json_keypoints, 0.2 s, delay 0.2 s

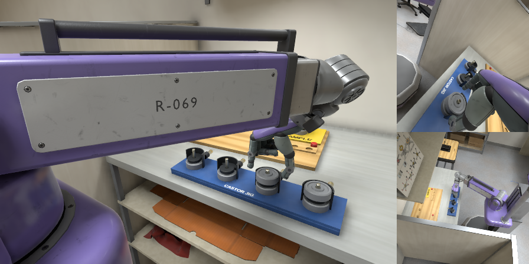R 483 -142 76, 0 1 -100, 3 100 1, 39, tips 15 6 122, 16 86 123, 7 34 79, -8 29 71, -18 31 62. Base. Camera 28 -292 365, 75 54 -39, 57 -82 -7
{"arm": {"points": [482.5, -143.0, 195.6, 482.0, -171.8, 75.5, 483.8, -112.8, 75.8], "thumb": [15.1, 6.1, 122.1], "index": [15.5, 85.9, 122.7], "middle": [6.6, 34.5, 78.9], "ring": [-8.0, 29.2, 70.6], "little": [-17.7, 31.0, 61.5]}, "base": [0.0, 0.0, 0.000]}

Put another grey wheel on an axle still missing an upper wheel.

{"arm": {"points": [483.9, -142.0, 213.1, 483.5, -170.0, 93.0, 485.2, -112.8, 93.3], "thumb": [15.2, 8.1, 122.1], "index": [15.4, 85.9, 123.0], "middle": [6.6, 36.3, 86.5], "ring": [-8.4, 31.0, 77.2], "little": [-17.7, 32.1, 67.7]}, "base": [-0.1, 0.1, 0.000]}
